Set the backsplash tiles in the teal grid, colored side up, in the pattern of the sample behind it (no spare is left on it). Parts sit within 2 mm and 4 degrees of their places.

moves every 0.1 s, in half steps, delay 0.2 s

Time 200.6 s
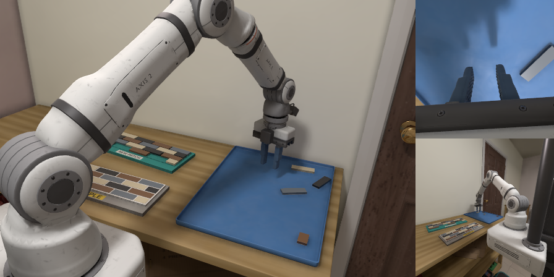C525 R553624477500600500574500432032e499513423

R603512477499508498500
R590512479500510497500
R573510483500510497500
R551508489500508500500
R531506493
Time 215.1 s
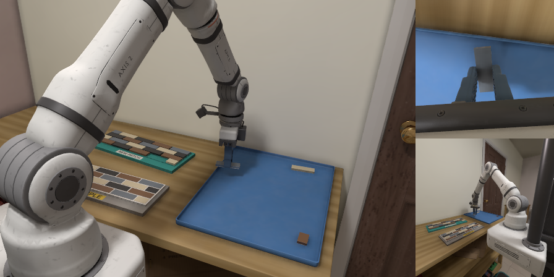C525 R517624478500600500520500598021e480499424

R398500542501514502500
R398502542501516502500
R398506542500516500500
R399510541500514500500
R405512539501514502500
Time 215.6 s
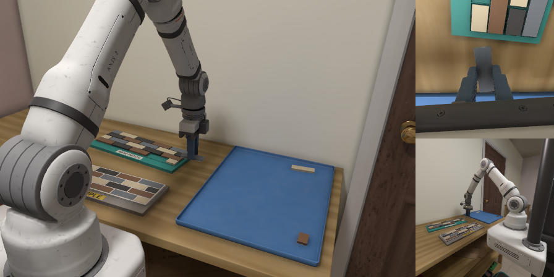C525 R490624489500600500533500594021e466498430

R418512533501516502500
R433510527501516502500
R455508519500512500500
R472504512500508500500
hold
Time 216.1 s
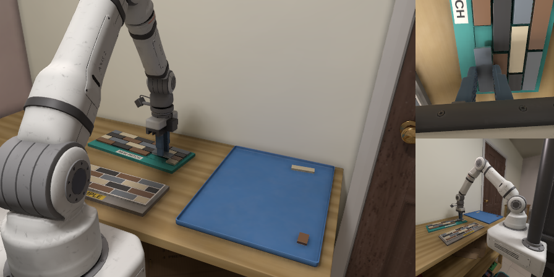C525 R467627498500600500546500589021e455500436

hold
R500500500
R500500500
hold
R502504499
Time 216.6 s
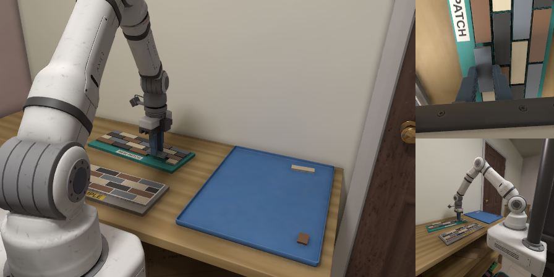C525 R464628499500600500549500587021e453501437

R502508499
R503512500
R501512502
R500510500
R500506500
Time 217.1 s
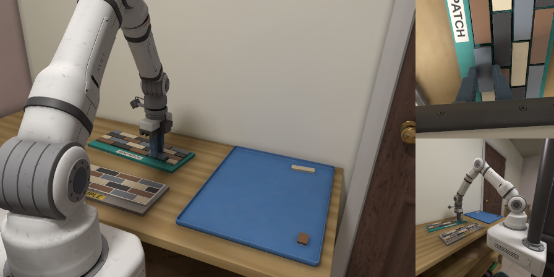C525 R464630499500600500549500587021e453502438

R500504500
R500502500500500500510
hold
hold
hold
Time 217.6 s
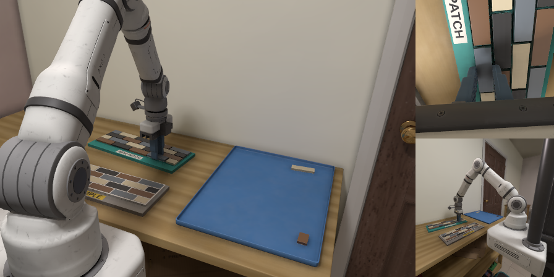C525 R464631500500600500549500587021e453503439

hold
hold
R500472500
R500444497
R498420490
R496416476500500500540
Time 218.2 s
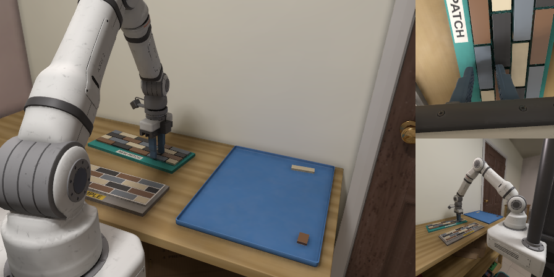C525 R464628500500600500549500587031e453502438

R493416461500500500540
R490422444500500500540
R486434424498500501537
R484446414
R484460421
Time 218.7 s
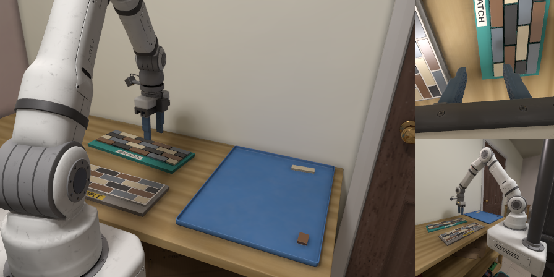C525 R462607490500600500549499587056e451489423

R487470436500500500500
R491482455
R495490472
R498496487
hold
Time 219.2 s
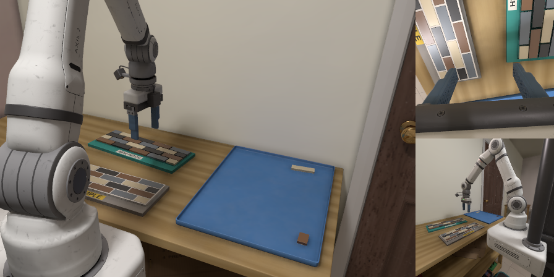C525 R459599473500600500549500587080e448478406

R500500500
hold
hold
hold
hold
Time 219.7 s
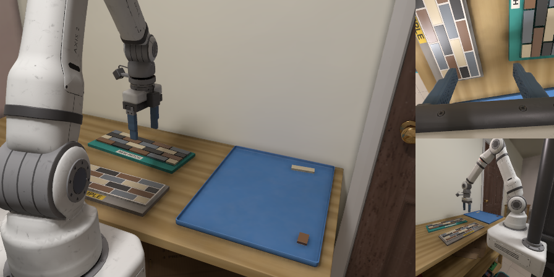C525 R459599472500600500549500587080e447478405

hold
hold
hold
hold
hold
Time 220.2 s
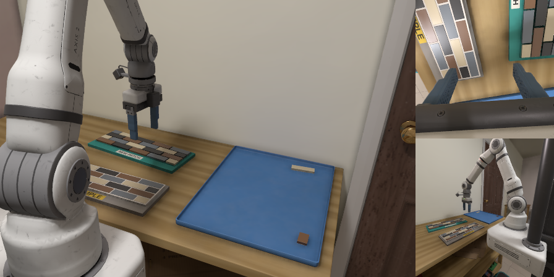C525 R459599472500600500549500587080e447478405

done
